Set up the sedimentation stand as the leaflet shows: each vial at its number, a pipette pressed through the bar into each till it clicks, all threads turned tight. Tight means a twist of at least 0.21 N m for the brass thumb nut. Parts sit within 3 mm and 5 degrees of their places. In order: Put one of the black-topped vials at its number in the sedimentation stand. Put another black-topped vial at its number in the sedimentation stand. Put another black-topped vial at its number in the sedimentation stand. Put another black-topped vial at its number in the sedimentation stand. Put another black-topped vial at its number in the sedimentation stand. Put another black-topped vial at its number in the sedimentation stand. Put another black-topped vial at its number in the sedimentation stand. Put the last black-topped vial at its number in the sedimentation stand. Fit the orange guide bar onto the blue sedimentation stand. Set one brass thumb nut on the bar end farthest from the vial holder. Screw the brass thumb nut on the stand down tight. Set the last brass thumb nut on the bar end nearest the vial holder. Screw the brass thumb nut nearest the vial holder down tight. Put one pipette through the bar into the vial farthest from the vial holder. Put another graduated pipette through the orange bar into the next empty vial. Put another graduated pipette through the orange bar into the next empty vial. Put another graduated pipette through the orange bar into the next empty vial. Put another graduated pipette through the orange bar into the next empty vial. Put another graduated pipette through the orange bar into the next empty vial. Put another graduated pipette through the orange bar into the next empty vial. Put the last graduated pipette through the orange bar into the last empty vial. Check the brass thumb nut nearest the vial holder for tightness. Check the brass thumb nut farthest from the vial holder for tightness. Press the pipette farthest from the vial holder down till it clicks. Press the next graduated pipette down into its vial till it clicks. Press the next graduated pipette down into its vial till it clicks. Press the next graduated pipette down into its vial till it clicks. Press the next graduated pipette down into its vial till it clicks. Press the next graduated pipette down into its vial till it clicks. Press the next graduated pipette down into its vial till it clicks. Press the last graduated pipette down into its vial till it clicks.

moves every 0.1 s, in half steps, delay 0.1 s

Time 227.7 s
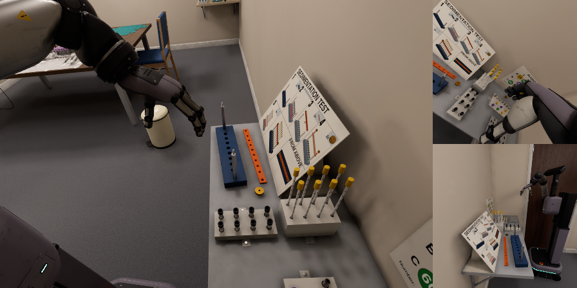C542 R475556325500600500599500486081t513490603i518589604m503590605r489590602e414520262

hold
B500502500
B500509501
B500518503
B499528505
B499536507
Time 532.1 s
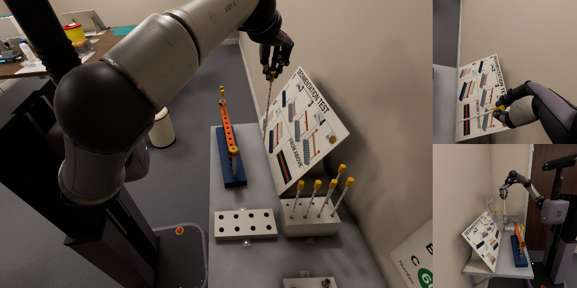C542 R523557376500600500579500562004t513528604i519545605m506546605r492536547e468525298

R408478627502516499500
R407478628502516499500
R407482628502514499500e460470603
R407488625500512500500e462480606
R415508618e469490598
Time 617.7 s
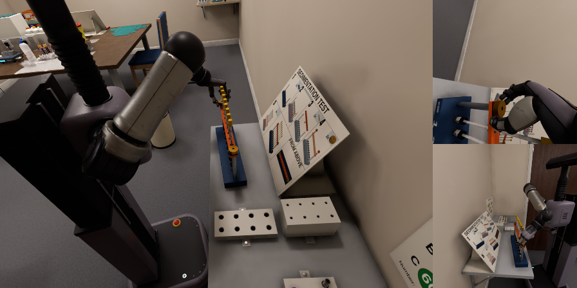C542 R494615438525593472574500568034t512516604i520563605m505563605r491534555e478541367

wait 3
R499500498
hold
hold
R499498498
hold
hold
R499482498e502496493
R500462500e502490487
R500444500e498484483
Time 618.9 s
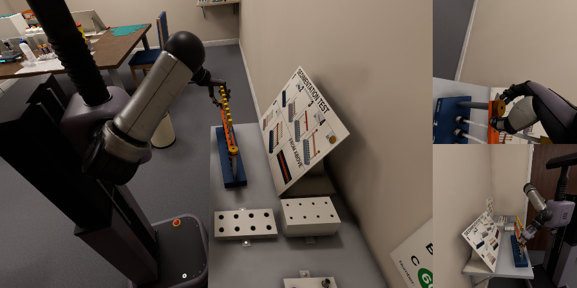C542 R494613438525593472573500568035t512516604i520563605m505563605r492534556e478540366

R498434501e494480481
R497430500e491478481
R498428501502502499500e491478481
R498432501507512502500
R497436503511524504500
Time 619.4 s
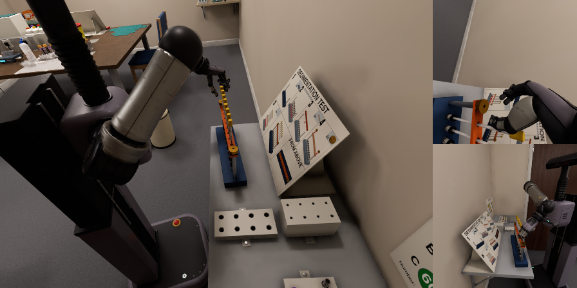C542 R494601438525593473574500567035t512516604i520563605m505563605r492534556e477536363

R498444504517534507500
R497448505519540507500
R498454504522544507500
R497456500523546509500
R499460493523546509500e495490494
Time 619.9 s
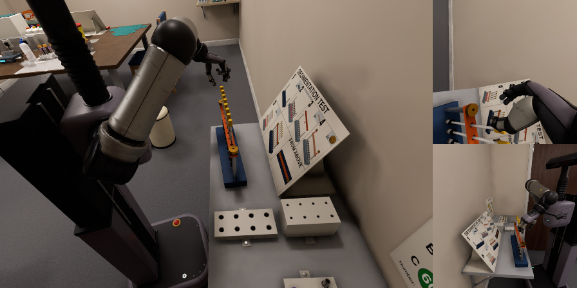C542 R493591439514597480589496546035t512516604i520563605m505563605r492534556e473533363

R501464483523546509500e500490487
R503470473523544509500
R506476464522544510500
R507482457521544509500
R506488455519540507500
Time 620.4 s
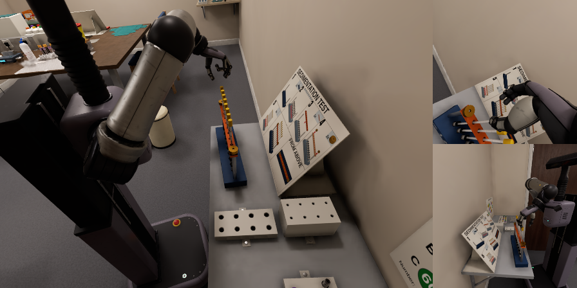C542 R493586436505599491598497521035t512516604i520563605m505563605r492534556e474531360

R509494458515534505500
R508498464512524505500
R506498476508516503500
R502498487504508502500
hold
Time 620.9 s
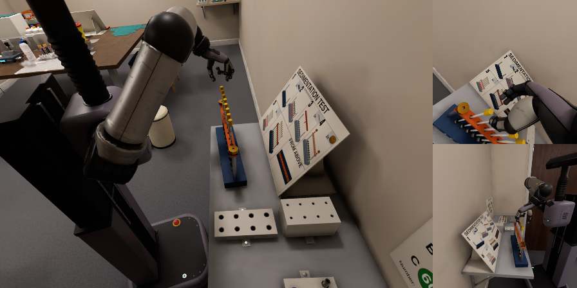C542 R495585429500600500600500501035t512516604i520563605m505563605r492534556e474529353

hold
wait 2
Rt513507501i501509501m501504501r500500501
Rt534522495i502530496m501517503r500499513
Rt544539482i502545486m500546496r497521540
Rt533552467i502544480m498557483r494564540
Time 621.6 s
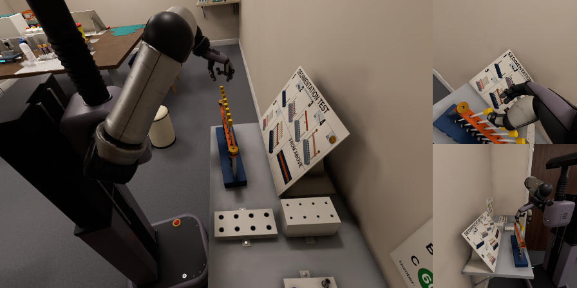C542 R495585429500600500600500501038t534526604i521581605m506573608r492532563e474529353

Rt504554461i500527484m498546479r494583517
Rt490539471r496568491
Rt489520485i500505495m499505495r499532484
Rt495503499i497494505m499495504
Rt497487509i493470519m499461518r501485509
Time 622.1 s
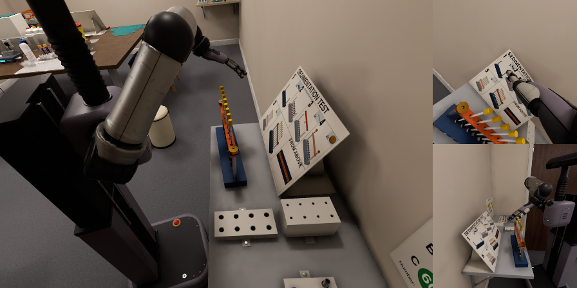C542 R495585429500600500600500501022t550586562i522617586m504626589r485617587e474529353

Rt491475513i493441522m500425503r503441511
Rt480465507i496432512m502420472r506420483
Rt474463497i498454503m503448459r506436461
Rm502482469r504471459
Rt487484495
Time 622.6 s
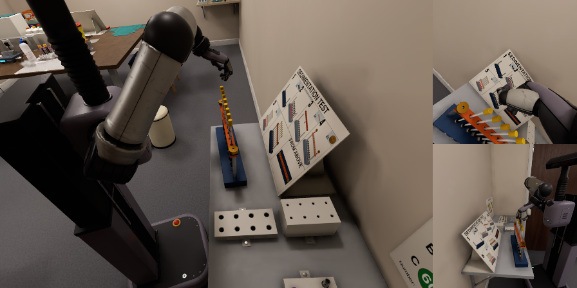C542 R495585429500600500600500501000t528549572i514547606m505538570r491535569e474529353

Ri500498500m500499495r500499493
R500502500t496497499i501495499m500500497r500500497
R500512497t498498499e510508499
R502526496
R503532495
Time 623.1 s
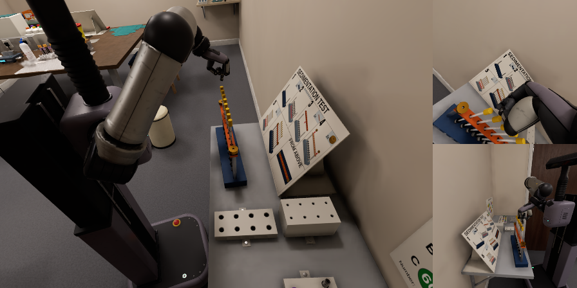C542 R495586429500600500600500501000t518538568i515541605m505537563r492534556e475529353

R502534496
R500532497
R500530500
R500526500
R497530500
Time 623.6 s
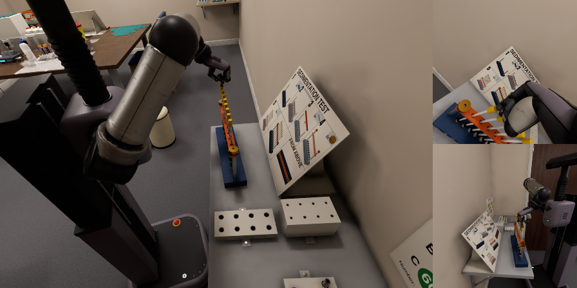C542 R495591428500600500600500501000t518537567i515539604m505537563r492534556e476530353

R497534500
R496534501i499503501
R496534501
hold
Ri499506502
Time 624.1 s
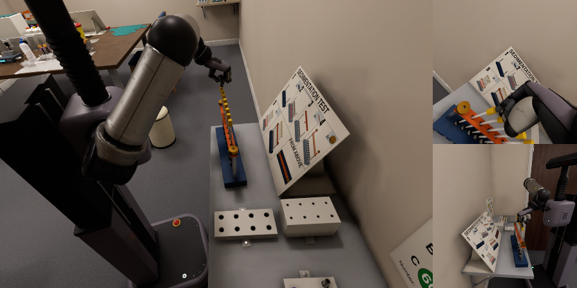C542 R496592428502600502600498501000t518537567i515536603m505537563r492534556e476530353

hold
Ri498507502
hold
R493532501
R491522502i498508503
R491510502
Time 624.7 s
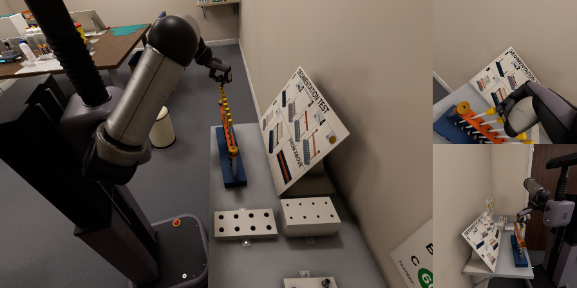C542 R496592428501600502600498501000t518537567i515536603m505537563r492534556e476530353

R493496501i498508503
R496484498e500498497
R500482487i498507502e503496485
R502482475i499505501e506494474
R501488462i500498499
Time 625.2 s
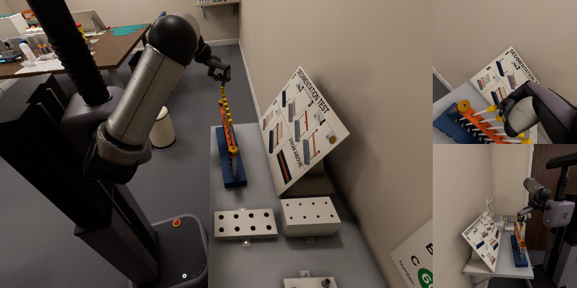C542 R495590427500600500600500501000t518537567i514545606m505537563r492534556e476530352

R502496459i501495499
R503506466
R502516477
R501522489
R499526496
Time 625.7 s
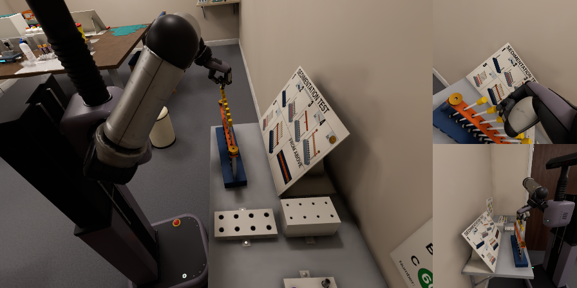C542 R496591421500600500600500501000t518537567i515540605m505537563r492534556e477529347

R499526498
R497530500i500501500
R498534501
R497536503i499504501
hold
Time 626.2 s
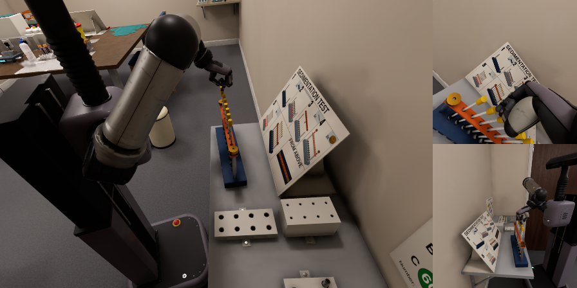C542 R497592420501600502600499501000t518537567i515535602m505537563r492534556e477529346

hold
Ri498507503
Ri498508503
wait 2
R493520504i498509503
R493508504i498510504e505504503
R494494502i498511504
R497482500i498510503
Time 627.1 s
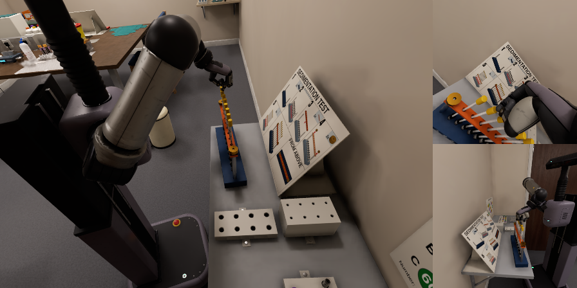C542 R496591421501600501600499501000t518537567i515539604m505537563r492534556e477529346

R501482489i499506501
R502484475i500499499
R501490462i500499500
R500498457i501495500
R503506466
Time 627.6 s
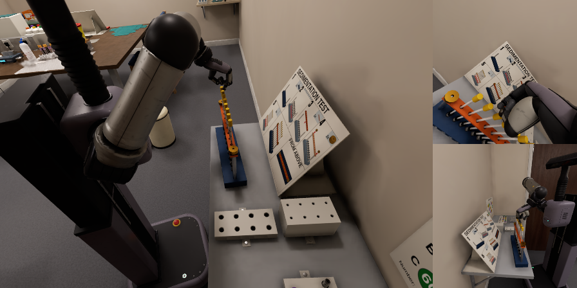C542 R496589417500600500600500501000t518537567i514544605m505537563r492534556e477527342

R500514479
R499522490e510508494
R499526496
R499526498
R499530498i499500500
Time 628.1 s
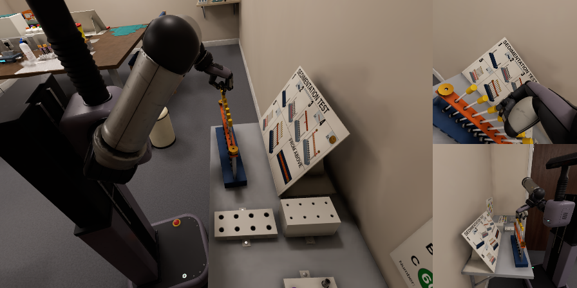C542 R497591413501600501600499501000t518537567i515538604m505537563r492534556e478528339

R497534500
R497536500
Ri499505502
hold
hold
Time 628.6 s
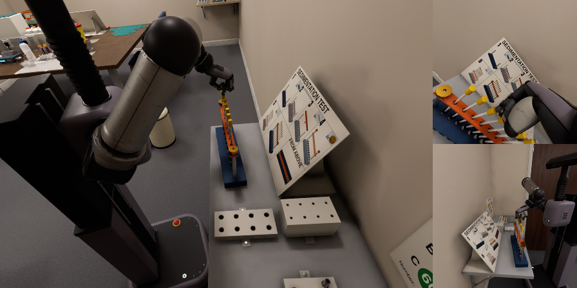C542 R497592413502600502600498501000t517537567i515535603m505537563r492534556e479528339

R494522500i499507502
R494510500
R496494501i498509503
R497482500i498510503
R500480487
R502482475i499504501e499496472
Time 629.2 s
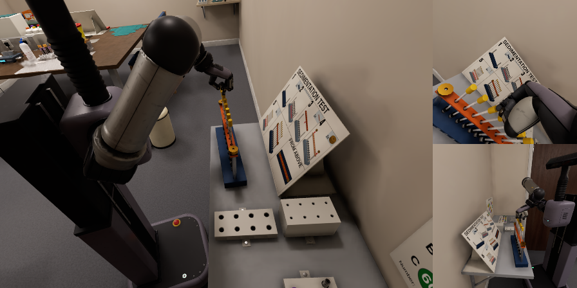C542 R497591413500600501600500501000t517537567i514541605m505537563r492534556e478528339

R501490462i500498499e503498461
R503498458i501496499e506502458
R503508466
R502516477
R499522490
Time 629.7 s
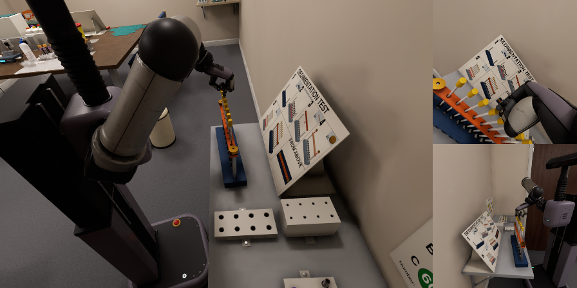C542 R497589407500600500600500501000t518537567i515540604m505537563r492534556e478527333

R500524497
R498526501
R497528500
R498532501i499503501
R498534501i499504501
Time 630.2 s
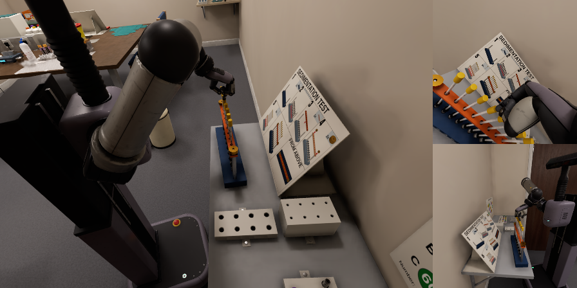C542 R497591406501600501600499501000t518537567i515537603m505537563r492534556e479527332

hold
Ri499507502
Ri498509503
hold
Ri498510503
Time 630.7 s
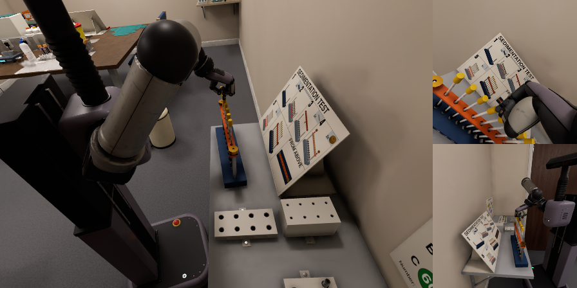C542 R498592406502600502600498501000t517536568i515536603m505537563r492534556e479527332

Ri498509503
R497532500i498507502
R498522501i498510503
R497510500
R496496501i498511504
R496484498e499498496
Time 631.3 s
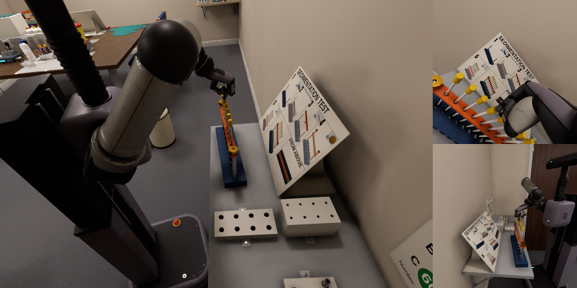C542 R497591406501600501600499501000t518537567i515539604m505537563r492534556e478527332

R500480487i498509503
R503482473
R504488462i500497499
R503498458i501494499
R503508466i501495499
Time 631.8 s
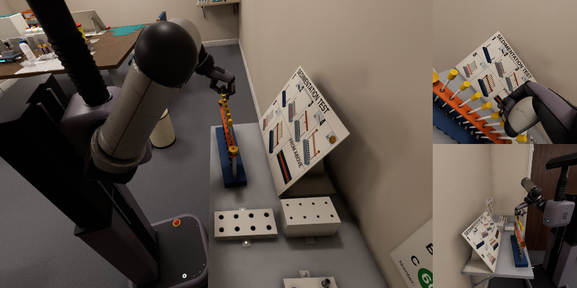C542 R498589401500600500600500501000t518537567i514544606m505537563r492534556e478527327

R502516477i501496499
R499522490
R499524496
R499526498e511510504
R497530500
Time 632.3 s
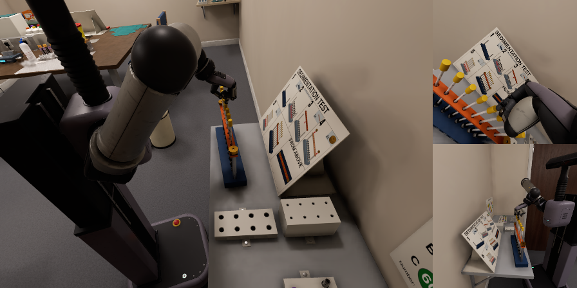C542 R498591398501600501600499501000t518537567i515539604m505537563r492534556e478527324

R498534501
R497536503i499503501
Ri499503501
R496534501
hold
Ri499505502
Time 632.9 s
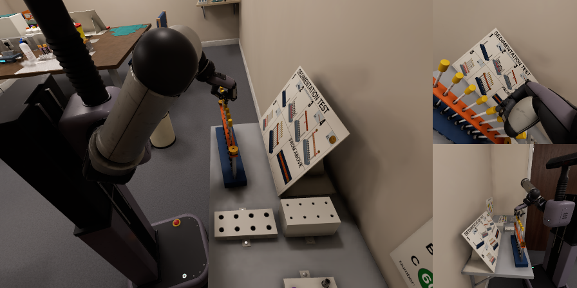C542 R499591398502600502600498501000t517537567i515537603m505537563r492534556e479528324

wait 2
R496522501
R496510501
R496496501i499506502
R497484500
R500480487i499506502
R502482475
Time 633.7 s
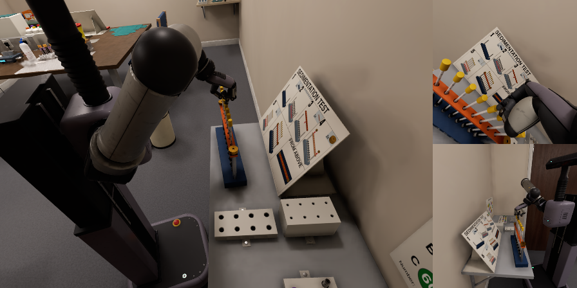C542 R498590398500600500600500501000t518537567i514543605m505537563r492534556e478527323

R503490463i500499500e499506459
R503498458i501497499
R504508468
R503516479
R501522492i500499500
